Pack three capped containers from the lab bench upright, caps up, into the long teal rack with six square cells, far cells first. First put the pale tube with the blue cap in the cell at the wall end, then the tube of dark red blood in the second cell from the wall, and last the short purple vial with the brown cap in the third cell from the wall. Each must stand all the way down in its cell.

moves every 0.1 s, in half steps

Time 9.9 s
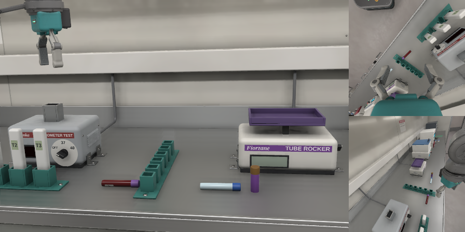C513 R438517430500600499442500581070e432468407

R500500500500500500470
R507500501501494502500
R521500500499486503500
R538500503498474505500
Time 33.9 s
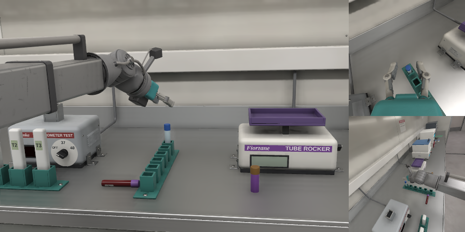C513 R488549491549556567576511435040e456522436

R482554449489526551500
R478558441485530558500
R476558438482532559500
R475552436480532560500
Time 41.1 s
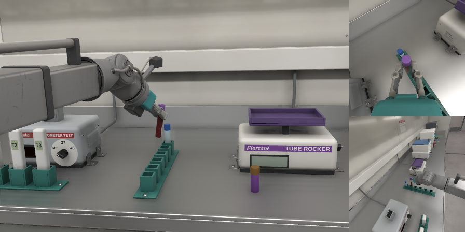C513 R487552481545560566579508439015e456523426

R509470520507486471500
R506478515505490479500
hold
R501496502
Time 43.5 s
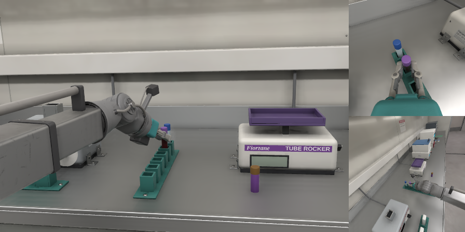C513 R488569484548552571583500444015e455544427

R500506500
R500506500
R500506500
R500500500
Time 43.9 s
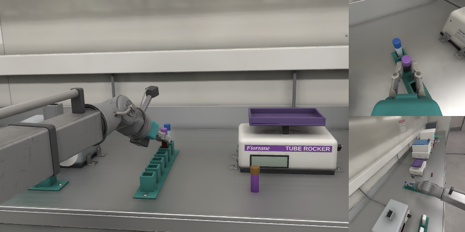C513 R488570484548551571583499444015e455545427

hold
hold
hold
hold
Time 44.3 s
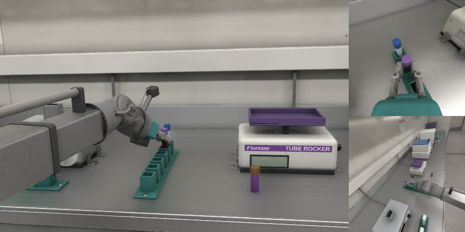C513 R488570484548552571583500444015e455545427

R500498500500500500525
hold
hold
hold
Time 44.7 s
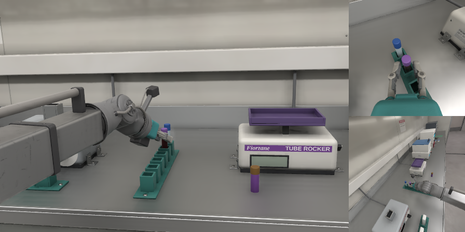C513 R488570484548552571583500444030e455545427

hold
hold
hold
hold
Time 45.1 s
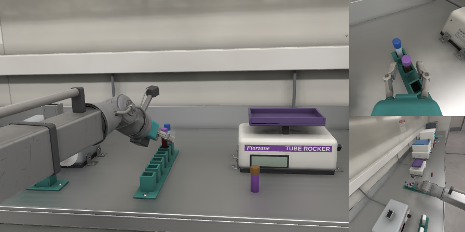C513 R488570484548552571583500444040e455545427

hold
hold
R500492500e500492500
R500480500e500480500
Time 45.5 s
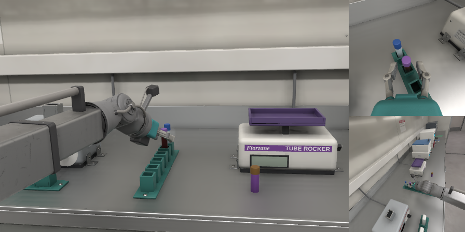C513 R488569484548552571583500444040e455544427

R500464500e500466500
R500452500e499458498
R500442500e498456496
R499442498e497456495
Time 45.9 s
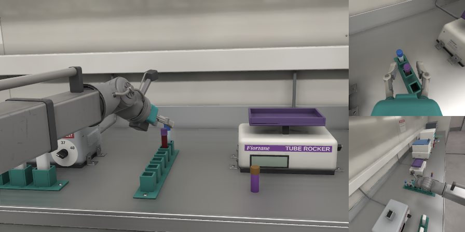C513 R488559484548551571583499444040e455535427

R500446500e498456496
R500448500e500458500
R500450500e500458500
R500450500e500456500
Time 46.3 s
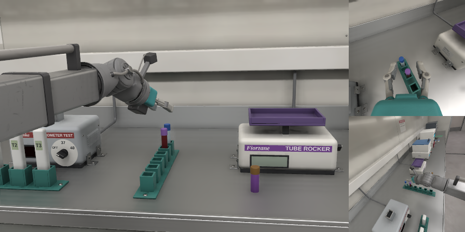C513 R488549484549550571583499444040e455525426

R500450500e500456500
R500456500e500456500
R500468500e501464502
hold
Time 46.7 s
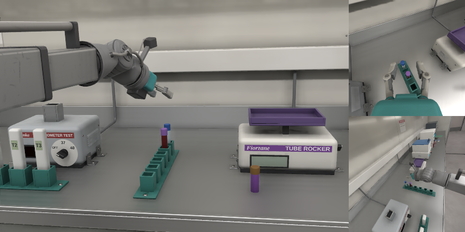C513 R488541484548552571583500444040e455516427

R500498500
hold
hold
hold
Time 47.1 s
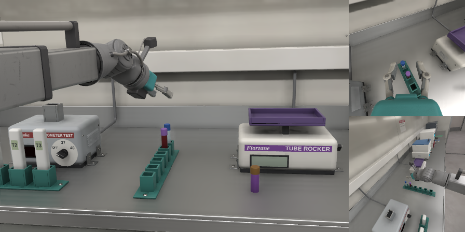C513 R488541484548552571583500444040e455516427

R513510486494504506500
R531524470488510511500
R552538450479518520500
R571550433472524528500
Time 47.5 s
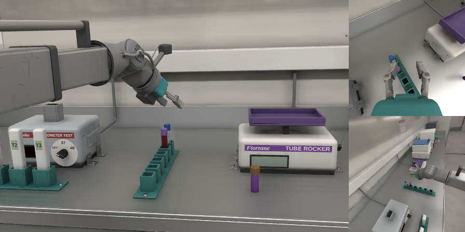C513 R496548476548565559577502436040e461516425

R581556423468528533500
R587556416465530537500
R587552413465530541500
R587544413465528541500
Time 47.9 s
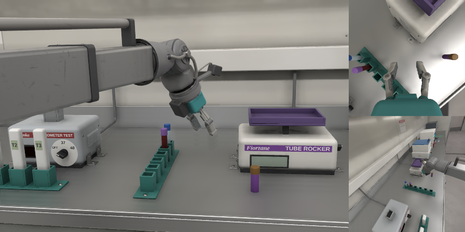C513 R515559457535589531560504420040e482516422

R583536417467526540500
R579526422471524538500
R572518430474522536500
R562510438478518532500
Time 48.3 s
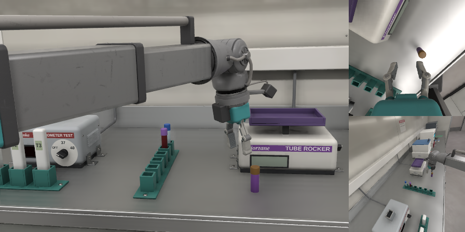C513 R531564440511599507545502411040e507516418

R547504452484514525500
R531500470489510517500
R515500485
R504500495
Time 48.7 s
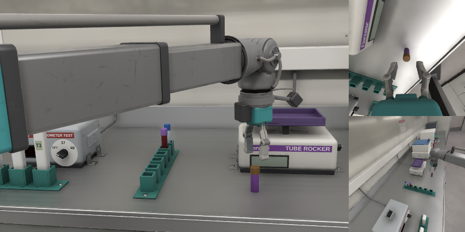C513 R537565435500600500540500408040e520516416

R499500498498500501500
R500498500
hold
hold
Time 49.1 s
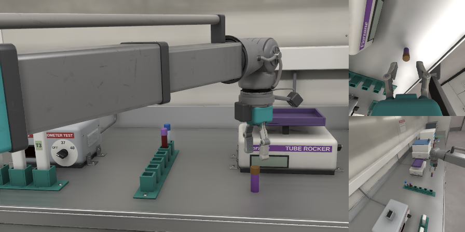C513 R537564434500600500539500408040e520516416

R500500500
R500506500
R500518500e499518498
R500532500e499532498
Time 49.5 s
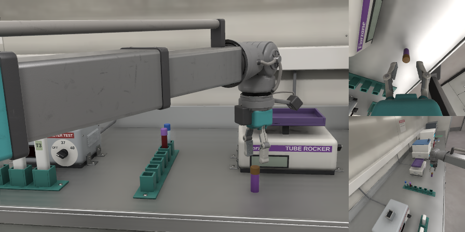C513 R537567434500600500539500408040e520517416

R500540500e499540498
R500536500e499536498
R500522500e499522498
hold
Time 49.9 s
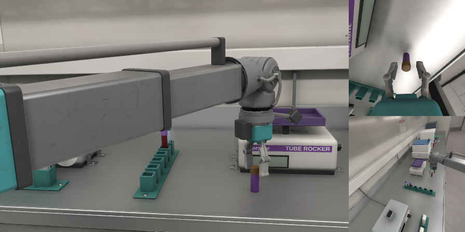C513 R537574435500600500539500408040e520525416

hold
hold
hold
R500500500500500500475
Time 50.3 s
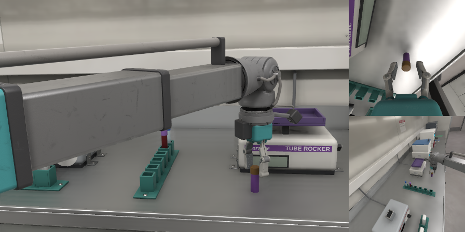C513 R537573435500600500539500408040e520525416

hold
hold
hold
hold
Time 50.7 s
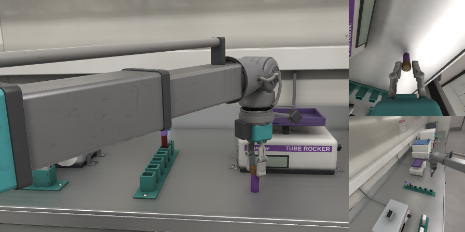C513 R537573435500600500539500408019e520525416

hold
R500500500500500500492
hold
hold
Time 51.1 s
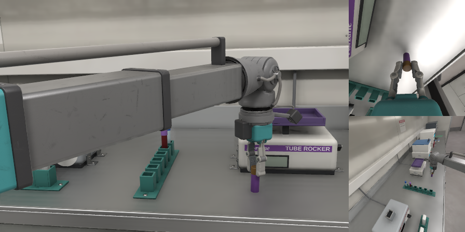C513 R537573435500600500539500408018e520525416

R500500500502500499504
hold
R500500500500500500500
hold
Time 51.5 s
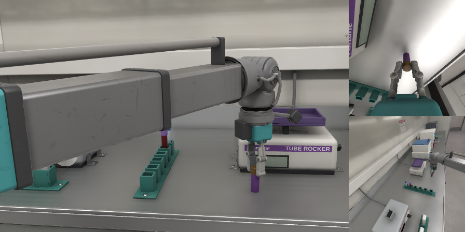C513 R537573435500600500539500408018e520525416

hold
hold
hold
R499494498
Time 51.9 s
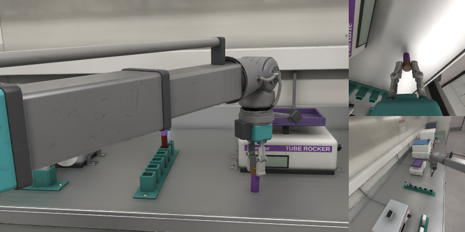C513 R537573435500600500539500408018e520525416

R499482498e500482500
R500466500e500468500
R500452500e501458502
R500448500e500456500
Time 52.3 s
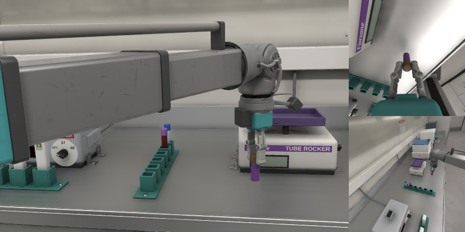C513 R537566435500600500539500408018e520518416

R500450500e500456500
R500460500e500462500
R500478500e500478500
hold
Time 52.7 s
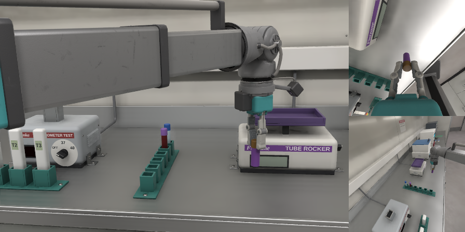C513 R537559435500600500539500408018e520510416

hold
hold
hold
R482500512500496500500
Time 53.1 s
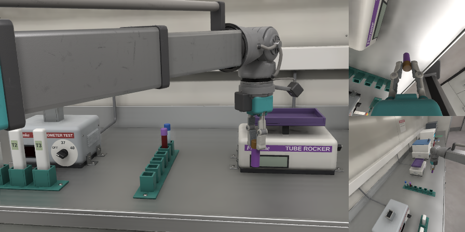C513 R536559435500600500540500408018e520510416

R461500530500492500500
R434500551499488498500
R415500566497484499500
R404500571497480499500
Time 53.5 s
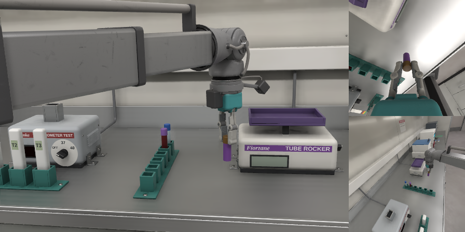C513 R521559447501600499549498413018e508510426

R405500573499480498500
R405500573499482498500
R405500573500482500500
R405500573500482500500
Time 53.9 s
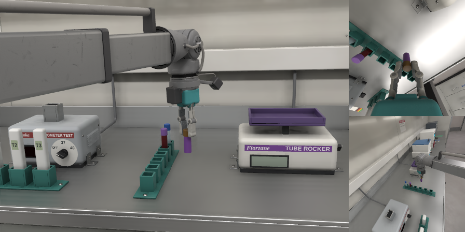C513 R500559463503600498561497421018e489510441

R410500568500482500500
R429500554499486498500
R453500536500490500500
R477500517
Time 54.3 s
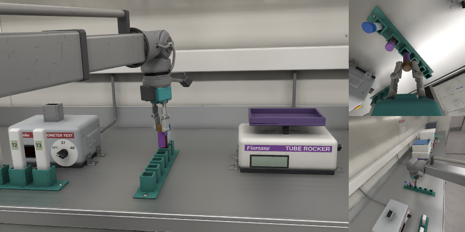C513 R487559474503600498569496427018e475510452

hold
hold
R502500499
hold
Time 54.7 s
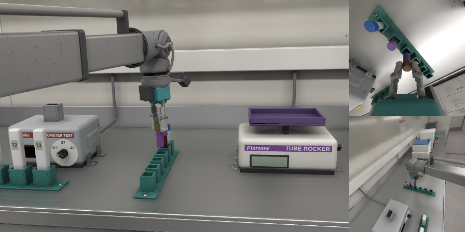C513 R486559474503600498569497427018e475510452

R500510500e498510501
R500526500e498528501
R500542500e498538501
R500548500e500544500
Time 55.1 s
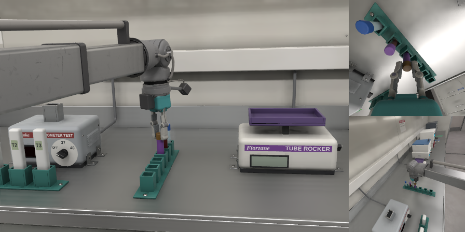C513 R486566474503600498569496427018e475516452

R500544500e500544500
R500534500e498534501
hold
hold
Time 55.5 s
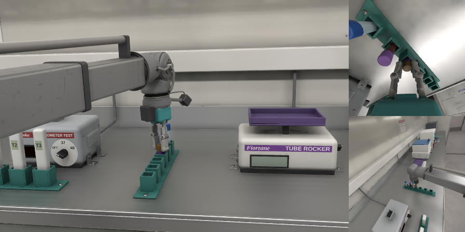C513 R486571474503600498569496427018e475523452

hold
hold
hold
hold
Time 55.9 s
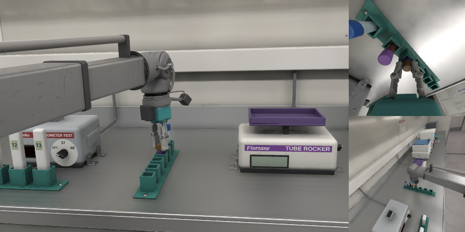C513 R486571474503600498569496427018e475522452

R500502500
R500506500
R500506500
R500504500
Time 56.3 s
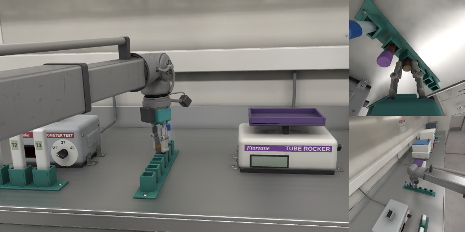C513 R486572474503600498569497427018e475523453

R500500500
hold
hold
hold
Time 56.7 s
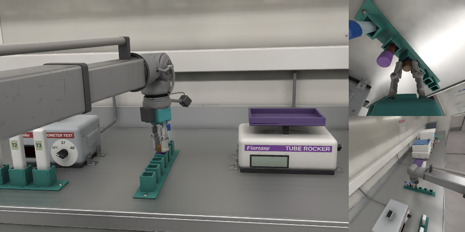C513 R486572474503600498569496427018e475523453

hold
R500500500500500500521
hold
hold
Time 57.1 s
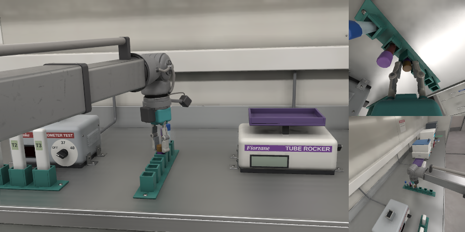C513 R486572474503600498569496427026e475523453

hold
hold
hold
hold
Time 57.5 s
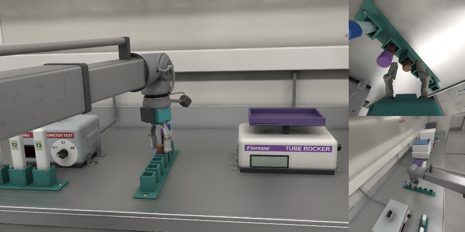C513 R486572474503600498569497427039e475523453

hold
R500496500
R500488500e500488500
R500474500e500474500
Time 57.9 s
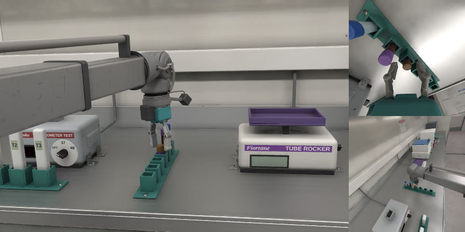C513 R486571474503600498569496427039e475522453

R500460500e500464500
R499448498e500456500
R499442498e499456498
R500444500e500456500
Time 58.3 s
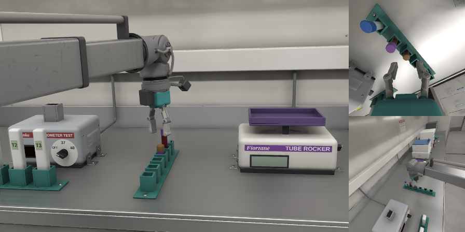C513 R486561474503600498569496427039e475513452

R500444500e500456500
R500444500e500456500
R500442500e500456500
R500444500e500456500
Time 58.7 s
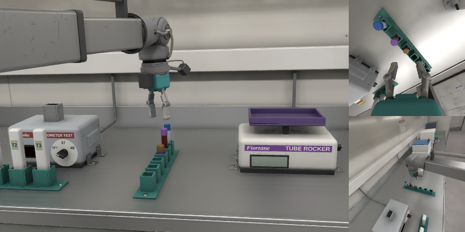C513 R486551474503600498569496427039e475503453

R500444500e500458500
R500450500e500456500
R500462500e500462500
hold
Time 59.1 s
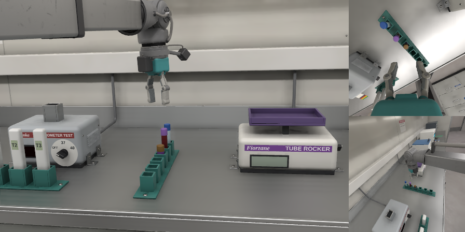C513 R486542474503600498569496427039e475494453

hold
R500502500
hold
hold
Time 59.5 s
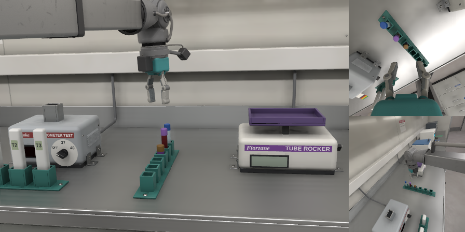C513 R486542474503600498569496427039e475493453

hold
hold
hold
hold
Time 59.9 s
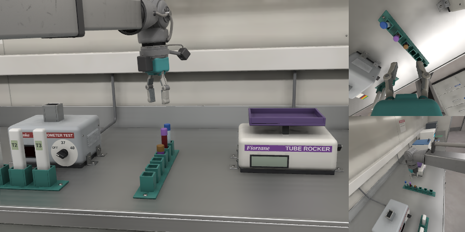C513 R486542474503600498569496427039e475493453

hold
hold
hold
hold
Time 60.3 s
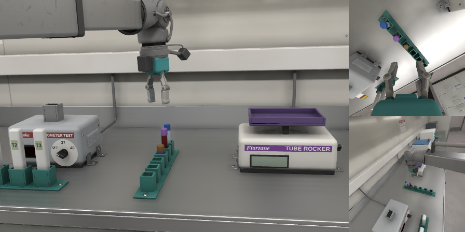C513 R486542474503600498569496427039e475493453

hold
hold
hold
hold
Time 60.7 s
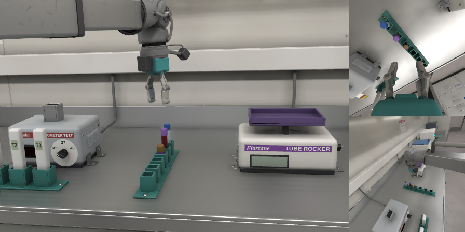C513 R486542474503600498569496427039e475493453

done
